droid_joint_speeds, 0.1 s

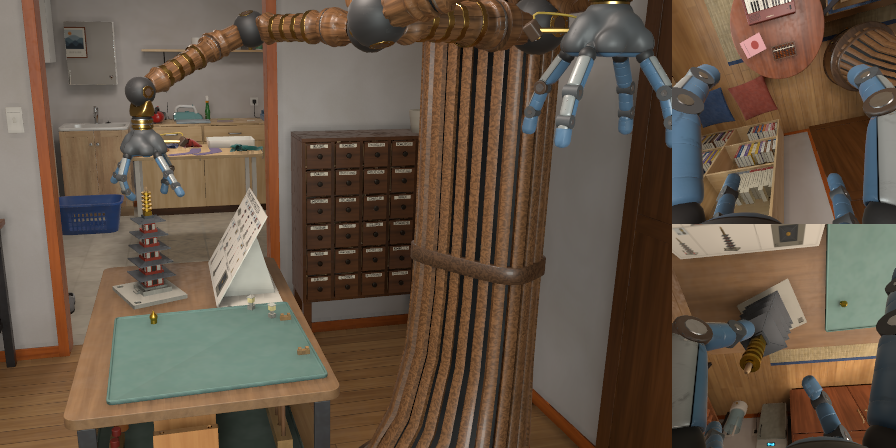R joints 89 93 -115 93 91 -65 -5, 503 -707 326, 1 0 -100, 99 14 0, 92, tips 0 -62 179, 145 0 159, 0 50 179, -146 0 158. L joints -15 89 74 117 -96 -105 -13, 471 563 608, 0 0 -100, 0 -100 0, 195, tips 0 110 179, 110 0 179, 0 -110 179, -110 0 179. Torso joints 600. Base. Camera 1467 983 721, -69 -67 -25, -70 72 1

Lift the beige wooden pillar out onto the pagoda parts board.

[0.09, 0.12, 0.07, -0.14, 0.28, -0.15, 0.15, 0.64, 0.000, 0.042, 0.000, 0.000, 0.000, 0.000, 0.000, -0.036, -0.042, 0.000, 0.000, 0.000, 0.00, -0.01, 0.01, 0.00, 0.01, 0.01, 0.00, 0.00, 0.000, 0.000, 0.000, 0.000, 0.000, 0.000, 0.000, 0.000, 0.000, 0.000, 0.000, 0.000, 0.006, 0.000, 0.000, 0.00]
